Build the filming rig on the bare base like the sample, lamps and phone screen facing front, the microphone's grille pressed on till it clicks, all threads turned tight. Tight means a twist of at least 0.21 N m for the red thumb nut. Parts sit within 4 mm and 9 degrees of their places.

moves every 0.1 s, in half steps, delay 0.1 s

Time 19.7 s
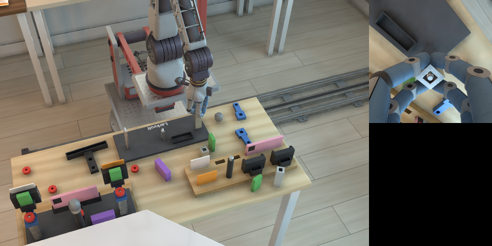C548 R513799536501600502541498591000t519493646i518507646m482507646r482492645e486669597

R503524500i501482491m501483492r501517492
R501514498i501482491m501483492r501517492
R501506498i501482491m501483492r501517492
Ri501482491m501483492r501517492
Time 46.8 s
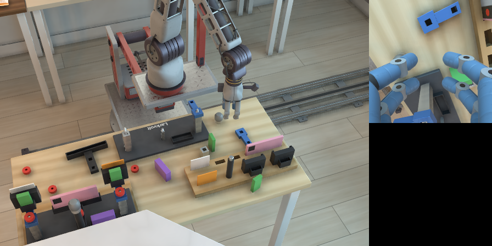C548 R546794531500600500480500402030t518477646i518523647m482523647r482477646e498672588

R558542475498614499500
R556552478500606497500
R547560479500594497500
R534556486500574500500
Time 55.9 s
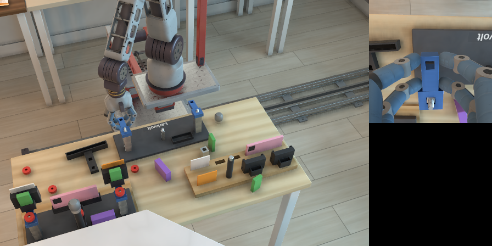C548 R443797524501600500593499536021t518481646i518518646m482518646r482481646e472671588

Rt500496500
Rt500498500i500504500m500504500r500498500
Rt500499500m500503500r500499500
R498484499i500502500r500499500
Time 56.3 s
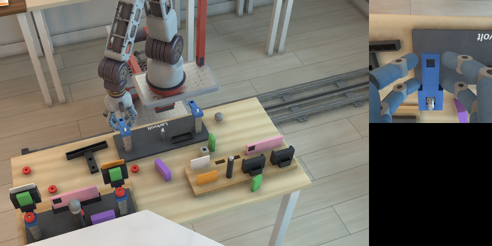C548 R443797524501600501593499536029t518478646i518522647m482522647r482478646e472671588

R497464498
R487450494
R472452488
R449464477t500499501
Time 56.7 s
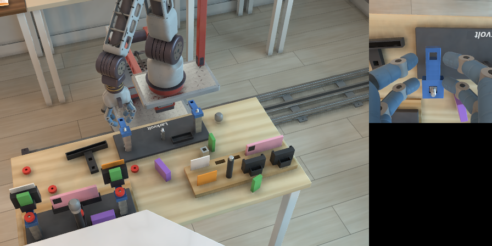C548 R440788523501600500593499536030t518477646i518523647m482523647r482477646e474670592

R431480468
R409500460
R392516452
R383530448
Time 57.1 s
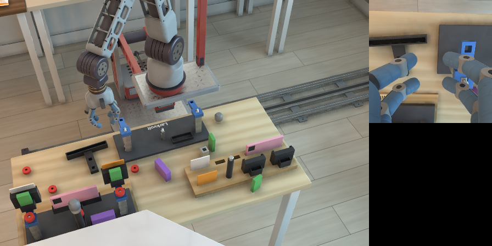C548 R423787515502600501593498536031t518476647i518523647m482523647r482477646e465673582

R380536445
R378542444
R378544444
R380544445
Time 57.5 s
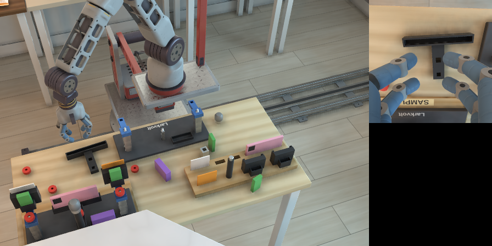C548 R399795504502600501593498536031t518476647i518523647m482523647r482477646e449683567

R379544447499500504500
R377544445
R380544445
R392542449
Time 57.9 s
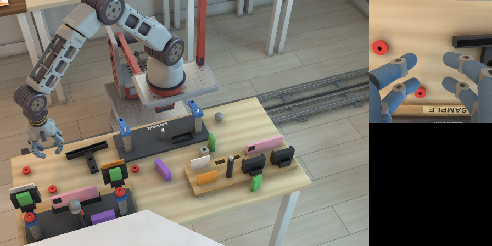C548 R374804494501600501593499536031t518476647i518523647m482523647r482477646e432698554

R406536458
R431526468
R453516478
R476508488
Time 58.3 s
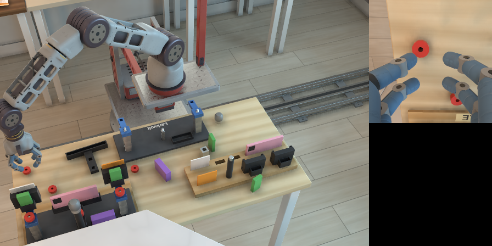C548 R359810487501600501593499536031t518476647i518523647m482523647r482477646e422711548

hold
hold
hold
hold
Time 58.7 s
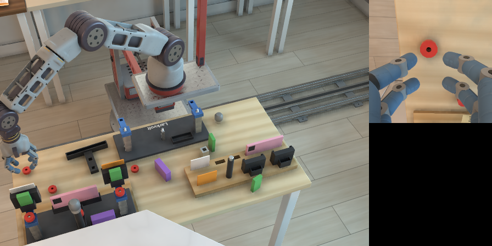C548 R358810486500600500593500536031t518476647i518523647m482523647r482477646e421712547

R495516509
R489534520
R488552518
R494554511
R498548503
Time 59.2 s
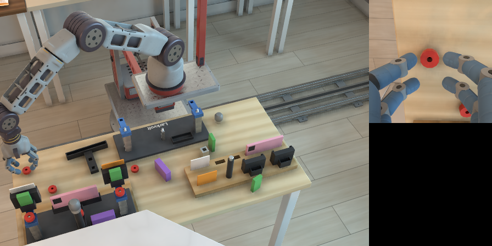C548 R356817489500600500593500536031t518476647i518523647m482523647r482477646e418714547

R498532503
R499516502
hold
hold
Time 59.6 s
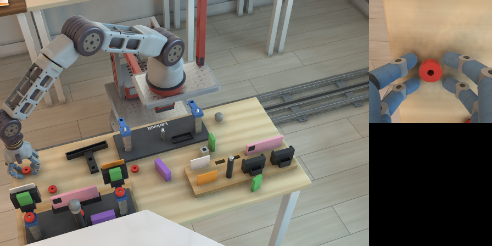C548 R356823490500600500593500536031t518476647i518523647m482523647r482477646e417716547

hold
Rt500504500i500496500m500496500r500502501
Rt500506500i500495500m500495500r500504501
Rt500506500i500495500m500495500
Rt500506500i500495500m500495500r500506500
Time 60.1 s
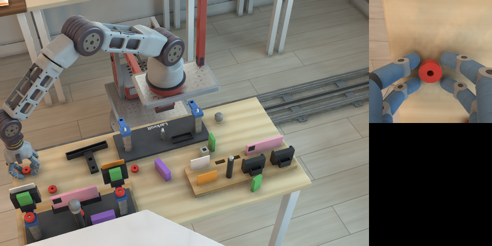C548 R356823490500600500593500536022t518482647i518519647m482519647r482480647e417716547

Rt500506500i500495500m500495500r500506500
Rt500506500i500495500m500495500r500506500
Rt500506500i500495500m500495500r500506500
Rt500506500i500495500m500495500r500506500
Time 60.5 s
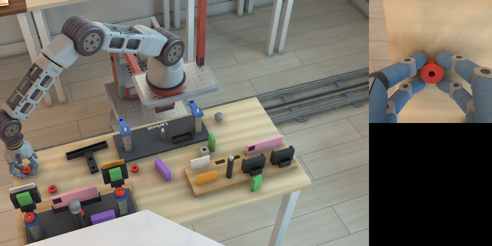C548 R356823490500600500593500536010t518488647i518514647m482514647r482486647e417716547

Rt500506500i500495500m500494500r500506500
Rt500506500i500499500m500494500r500506500
Rt500505499m500493499r500501499
Rt500504498i500496499m500496498r500504498
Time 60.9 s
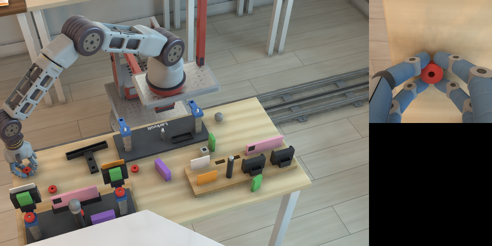C548 R356823490500600500593500536004t519493648i518512647m482512648r482490648e418716547

Rt500507497i500490497m500491496r500509496
Rt499508496i500488496m500489495r500511496
hold
hold
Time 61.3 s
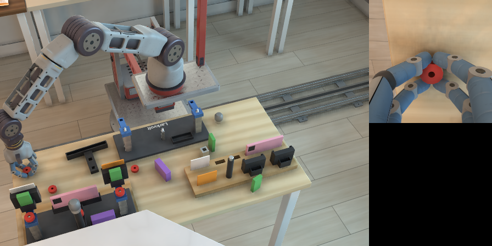C548 R356823490500600500593500536000t519495647i518510647m482510647r482492647e417716547

R504486501
R513472503500498500500
R539456508500494500500
R569450517500488500500
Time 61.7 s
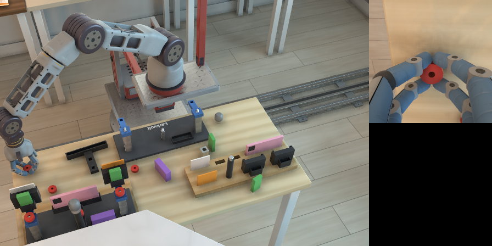C548 R359819490500600500593500538000t519495647i518510647m482510647r482492647e420712548

R597442526500482500500
R614442530501478498500
R623442535501474498500
R626446534501472498500
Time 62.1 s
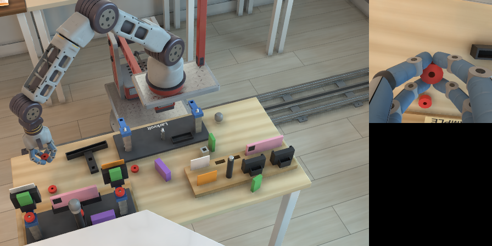C548 R377808495500600500587500548000t519495647i518510647m482510647r482492647e431699553

R626446534500470497500
R625448533500470497500
R625446533501470498500
R625448533501470498500
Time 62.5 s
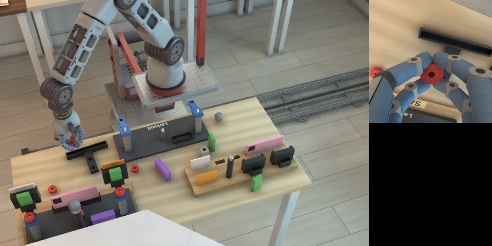C548 R406796503500600500574500567000t519495647i518510647m482510647r482492647e453681567

R625448533501470498500
R625450533501474498500
R623456532501476498500
R616466531500480497500
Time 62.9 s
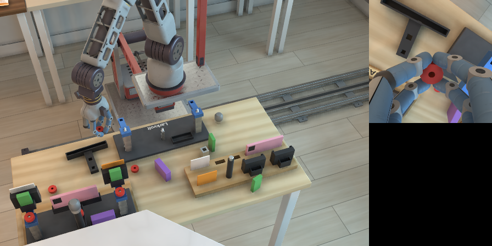C548 R431786509500600500560500580000t519495647i518510647m482510647r482492647e468673581

R595484525500486497500
R567500518501492498500
R537516509501496498500
R515524504
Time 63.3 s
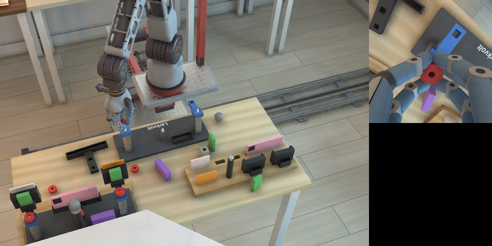C548 R446785513500600500554500584000t519495647i518510647m482510647r482492647e474671588

R503520500
hold
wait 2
R500500500500498500500
R501502498
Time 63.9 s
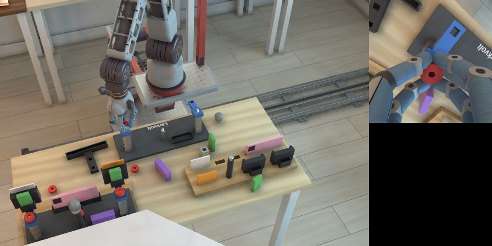C548 R446788513501600501554499584000t519495647i518510647m482510647r482492647e474671586

R501506498
R501510498
R500510500
R500510500
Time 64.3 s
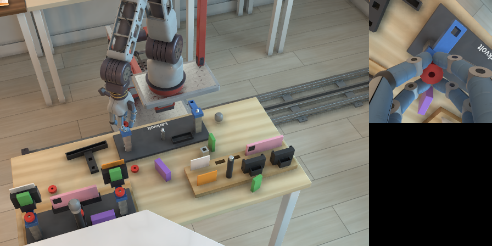C548 R447789513501600501553499585000t519495647i518510647m482510647r482492647e473672585

R498510499
R498510499
R500510500
R500510500
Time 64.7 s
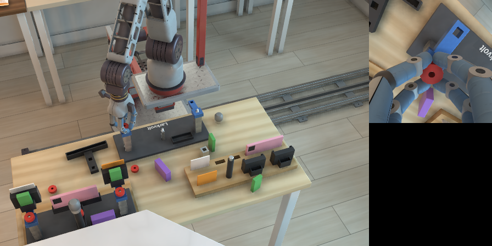C548 R446791513501600501553499585000t519495647i518510647m482510647r482492647e473672584

R500510500
hold
hold
R502502501499546502500t499507497i500489495m500488495r500511495
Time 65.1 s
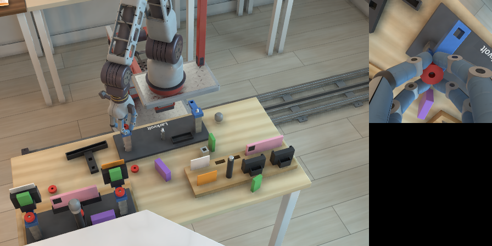C548 R446792513501600501553499585000t519495647i518511647m482510647r482492647e473672583

R502500501499592502500t499508496i500488494m500487494r500512494
R502500501500620500500i500488494
R502500501498622499500i500488495
R502500501500622500500
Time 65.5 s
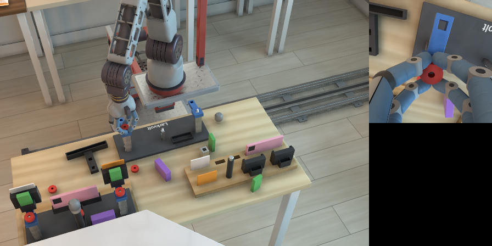C548 R446792513501600500592499539000t519495647i518510646m482509646r482493646e473672584

R502500501500622500500
R502500501500622500500
R502500501500620500500
R502500501500620500500
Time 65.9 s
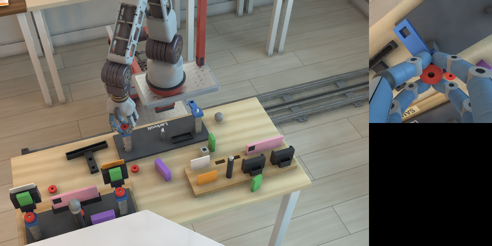C548 R447792513500600500590500457000t519495647i518509646m482509646r482493646e473672584

R503500500500622500500
R503500500500622500500
R503500500498622499500
R503500500498622499500
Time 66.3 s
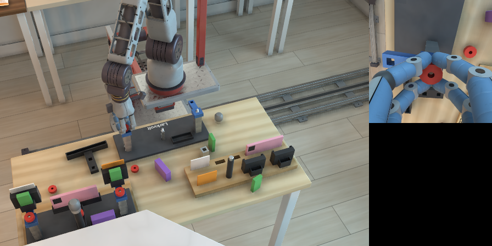C548 R447792514500600500529500404000t519495647i518509646m482509646r482493646e473672584

R503500500500622500500
R501500498500620500500
R501500498500620500500
R501500498500622500500
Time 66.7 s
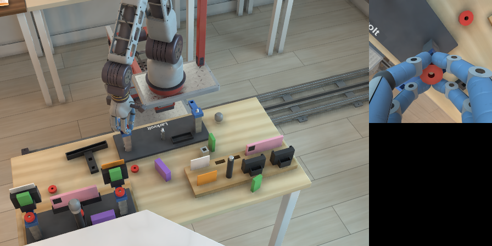C548 R447792514500600500448500414000t519495647i518509646m482509646r482493646e473672584

R501500498500622500500
R501500498500622500500
R501498498500622500500
R501498498500622500500
